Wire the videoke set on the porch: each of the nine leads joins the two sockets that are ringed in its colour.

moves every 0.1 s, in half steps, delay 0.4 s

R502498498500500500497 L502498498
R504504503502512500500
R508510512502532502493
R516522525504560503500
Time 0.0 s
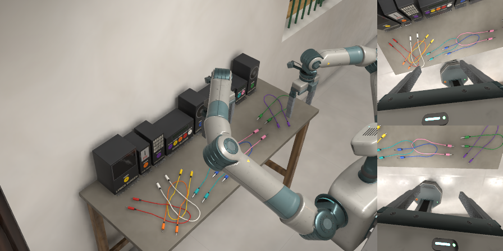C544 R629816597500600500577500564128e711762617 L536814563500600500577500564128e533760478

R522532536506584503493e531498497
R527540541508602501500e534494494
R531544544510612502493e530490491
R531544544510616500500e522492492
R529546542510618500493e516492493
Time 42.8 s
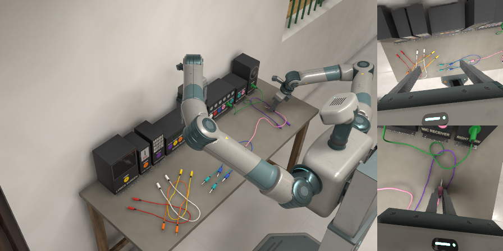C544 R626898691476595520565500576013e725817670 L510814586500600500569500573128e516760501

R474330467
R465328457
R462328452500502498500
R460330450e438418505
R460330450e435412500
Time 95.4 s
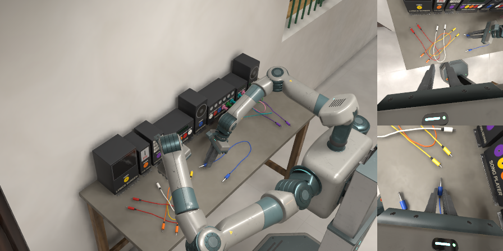C544 R531899588469594487460500592013e615813650 L497825504510596525566475570034e519801419

R500474502500508500500
R501448504500518500500
R507412516500530500500
R518394534500542500500
R533402565500548500500
R546426596500552500500
R556458618500548500500e575460546
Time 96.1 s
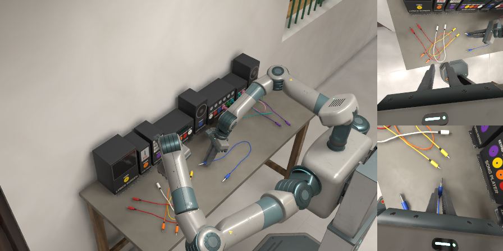C544 R530896588468594488464500593013e615811650 L496825504510596525566475570034e519801419

R562480629500546500500
R565492632500544500500
R567498632500544498500
R567500634500542498500
R567500634500542498500
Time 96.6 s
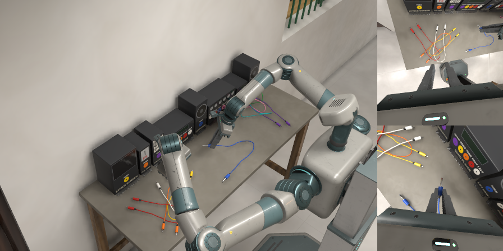C544 R538879604466594499498500600013e624799655 L497825504510596525566475570034e519801419

R567500634500542500500e585500536
R567498632500542500500
R567500632502542500500
R564504631502544500500
R548522627500546500500
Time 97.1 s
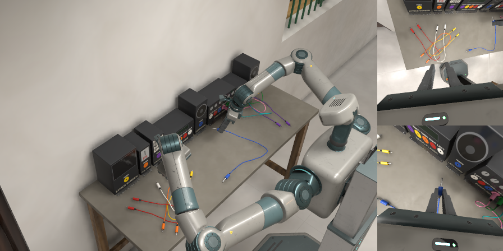C544 R550879631468594509527500596013e643797666 L497825504510596525566475570034e519801419

R530540617500546498500
R510548589500540498500
R495546560502530500500
R492530531
hold
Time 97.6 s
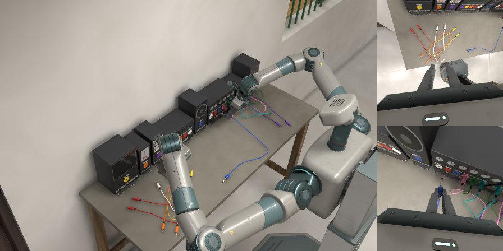C544 R562881658472594518555501583013e659799672 L497825504510596525566475570034e519801419

hold
hold
hold
hold
R499498504
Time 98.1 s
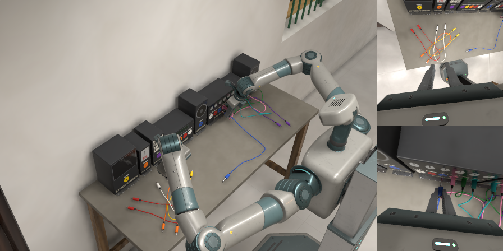C544 R561888668475594523568500573013e658804672 L496825504510596525566475570034e519801419

R499498506498502500500
R497498508
R497498508
R492498511500500500500
R490498512
R485498516e483498495
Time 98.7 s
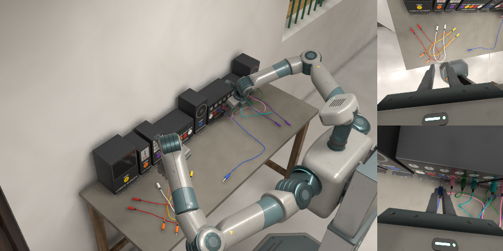C544 R561889668476594523568500573013e658804672 L497825504510596525566475570034e519801419

R482498519
R482500521
R482498523
R480498523
R479498525
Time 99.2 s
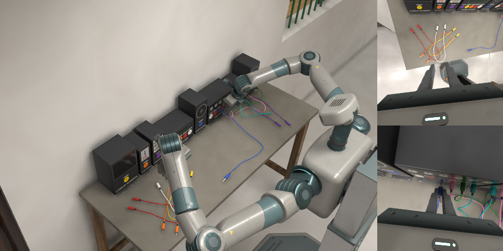C544 R558888671476594522568500573013e656804672 L497825504510596525566475570034e519801419

R475500528
R475500528
hold
hold
R494500513
